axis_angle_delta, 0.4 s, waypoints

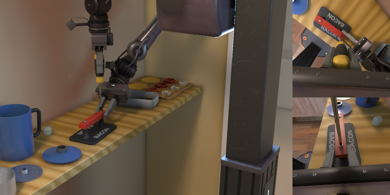R 431 -60 902, -9 83 -55, 99 10 0, 25. L 430 -52 1064, 0 -1 -100, 60 -80 0, 28. Base. Camera -477 1169 1500, 48 -81 -33, -86 -52 1

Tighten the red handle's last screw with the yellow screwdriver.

right position: 0.0 0.0 -0.1; rotation: -0.96 0.11 -0.27 0.4; gripper: 0.1
left position: -0.1 0.2 -0.3; rotation: 0.00 0.00 -1.00 51.9; gripper: 0.0
base: 0.0 0.0 0.0
